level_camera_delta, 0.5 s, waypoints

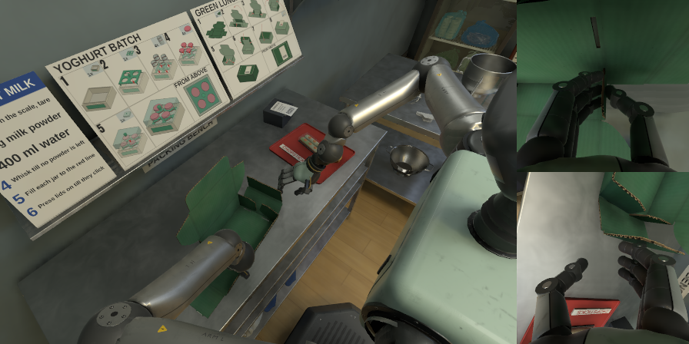R 86 793 602, -46 88 6, -88 -47 11, 45, tips 0 -32 145, 23 31 146, 0 31 146, -23 31 146. L -174 844 383, -44 80 40, -66 1 -75, 0, tips 0 10 145, 23 -7 147, 0 -6 147, -23 -3 145. Base. Camera 886, -3 76 65, 100 4 0

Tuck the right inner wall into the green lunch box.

R454492430499501501501t500499500i500500500m500500500r500500500 L499501500499500500500t500485493i500513494m500503499r500509495 B500500500
